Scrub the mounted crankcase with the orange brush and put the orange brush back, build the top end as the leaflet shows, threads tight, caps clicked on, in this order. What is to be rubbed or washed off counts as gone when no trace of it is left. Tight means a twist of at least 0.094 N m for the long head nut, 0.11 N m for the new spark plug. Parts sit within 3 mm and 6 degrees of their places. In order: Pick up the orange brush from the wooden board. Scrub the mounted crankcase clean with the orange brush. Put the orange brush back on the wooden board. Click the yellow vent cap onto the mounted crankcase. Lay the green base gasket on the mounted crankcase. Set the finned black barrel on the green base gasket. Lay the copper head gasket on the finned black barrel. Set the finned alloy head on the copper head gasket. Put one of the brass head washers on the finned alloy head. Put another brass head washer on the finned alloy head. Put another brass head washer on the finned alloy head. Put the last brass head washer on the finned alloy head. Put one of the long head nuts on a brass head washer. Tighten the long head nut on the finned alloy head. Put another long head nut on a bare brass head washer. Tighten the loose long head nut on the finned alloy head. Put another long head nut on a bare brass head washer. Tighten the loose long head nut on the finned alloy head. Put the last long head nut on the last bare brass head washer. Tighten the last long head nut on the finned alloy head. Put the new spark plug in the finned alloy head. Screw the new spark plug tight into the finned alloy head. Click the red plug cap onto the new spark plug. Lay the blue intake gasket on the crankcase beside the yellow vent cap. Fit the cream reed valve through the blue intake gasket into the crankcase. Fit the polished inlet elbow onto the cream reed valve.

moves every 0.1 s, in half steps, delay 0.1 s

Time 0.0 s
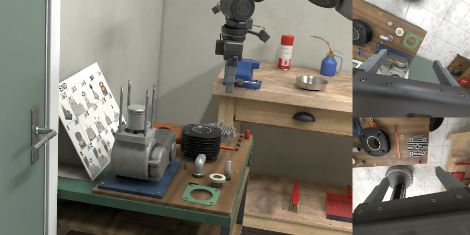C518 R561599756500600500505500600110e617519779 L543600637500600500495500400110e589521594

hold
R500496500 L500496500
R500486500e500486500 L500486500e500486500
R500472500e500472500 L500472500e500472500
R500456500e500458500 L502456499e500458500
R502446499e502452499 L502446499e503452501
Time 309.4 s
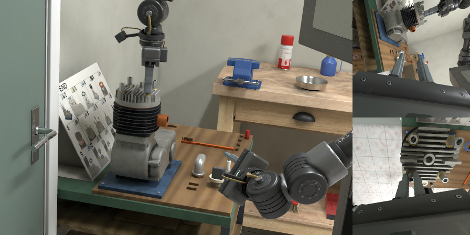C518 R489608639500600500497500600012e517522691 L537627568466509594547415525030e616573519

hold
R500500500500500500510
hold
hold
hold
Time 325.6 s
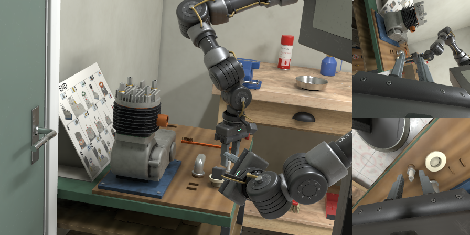C518 R554669669500600500431500427036e519565708 L537627568466509594547415525030e616573519

hold
R500502500
R500516500500498500500
R500530500500496500500
R500536500
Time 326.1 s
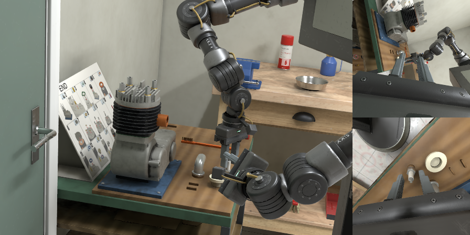C518 R554672669500600500432500426036e520567708 L537627568466509594547415525030e616573519

R498530501
R501518502
R501506502
hold
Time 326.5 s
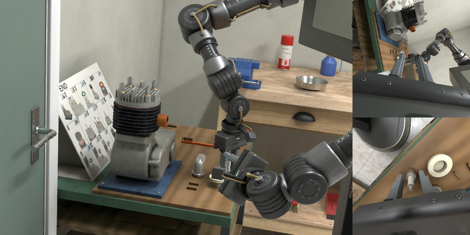C518 R554676669500600500433500426036e521570708 L537627568466509594547415525030e616573519

R500500500500500500464
hold
hold
hold
hold
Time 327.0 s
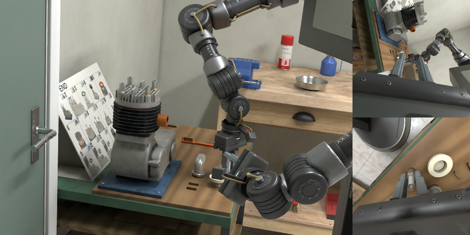C518 R554676669500600500433500426020e521570708 L537627568466509594547415525030e616573519

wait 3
R500486500
R498468501500498500500
R493446498500486500500
R486430497500472500500e478438487
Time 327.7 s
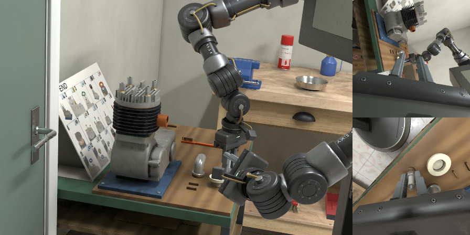C518 R553672669500600500433500425019e520567709 L537627568466509594547415525030e616573519

R474416493500450500500
R464412490502432499500
R457410488502422499500
R457410488500420500500
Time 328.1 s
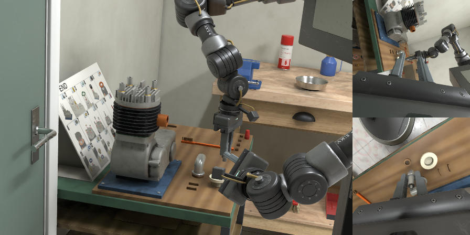C518 R548656667500600500464500407019e515550707 L537627568466509594547415525030e616573519

R458410490500420500500
R459412492500420500500e491404504
R458410490500420500500
R457410488500420500500
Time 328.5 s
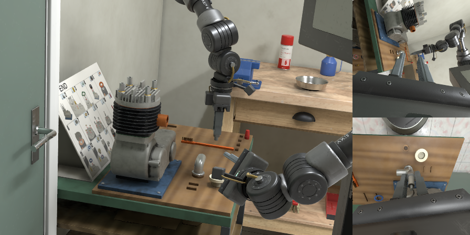C518 R541641666500600500510500401019e513537707 L537627568466509594547415525030e616573519

R457410488500420500500
R457410488500420500500
R458410490500420500500
R458410490500420500500e514416514
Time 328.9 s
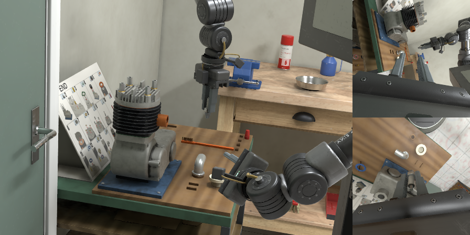C518 R531621663500600500565500424019e513516711 L537627568466509594547415525030e616573519

R458410490500418500500e518416513
R458412490500420500500
R453418488500420500500
R448430485500420500500
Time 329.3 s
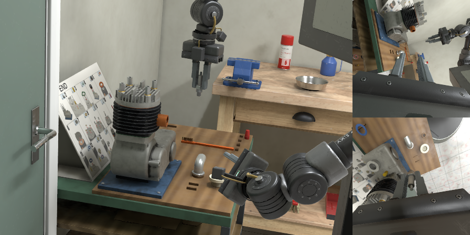C518 R523604661500600500595500468019e517501713 L537627568466509594547415525030e616573519

R437446485500420500500
R430460484500420500500
R420476481500418500500e511478472
R414490477500418500500e508490463
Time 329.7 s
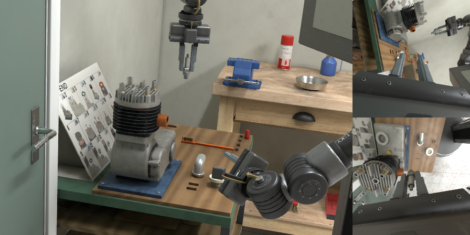C518 R511594658500600500598500521019e519494711 L537627568466509594547415525030e616573519

R410500476501420502500e498514460
R405506476499420503500e492534460
R411512478498426501500e493538458
R418514481498432501500e498530449
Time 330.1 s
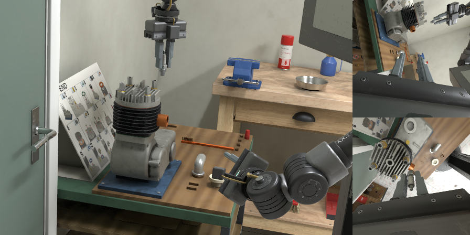C518 R493594653500600500573500568019e519499703 L537627568466509594547415525030e616573519

R437516485501448502500e502522454
R458518490501464502500
R481522494501480502500
R493522498
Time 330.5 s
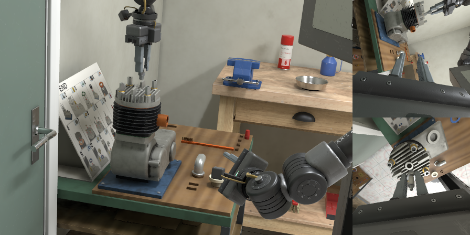C518 R482597651501600500548499588019e519503696 L537627568466509594547415525030e616573519

R500520500
R501512502
hold
R500500500
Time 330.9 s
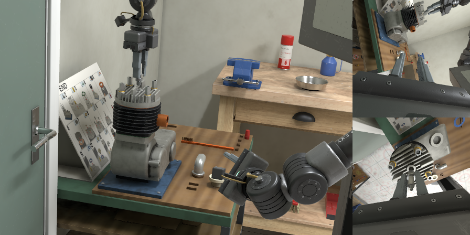C518 R482601650500600500546500589019e518505695 L537627568466509594547415525030e616573519

hold
hold
hold
R501510502
